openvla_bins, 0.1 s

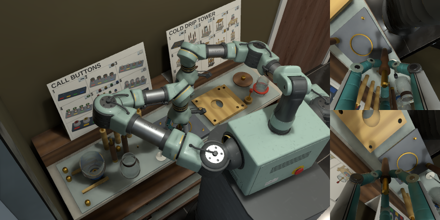R 94 -80 1552, 0 61 79, -55 66 -51, 18, tips 0 -16 146, 15 10 146, -14 9 146. L 58 79 1436, 0 61 79, 53 67 -52, 18, tips 0 16 145, 16 -8 145, -14 -9 145. Base. Camera 1345, 0 -61 -79

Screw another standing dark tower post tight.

128 128 128 128 128 128 40 128 128 128 128 128 128 128 128 128 128 128 128 128 151 156 28 128 128 128 128 128 128 128 128 128 128 128 128
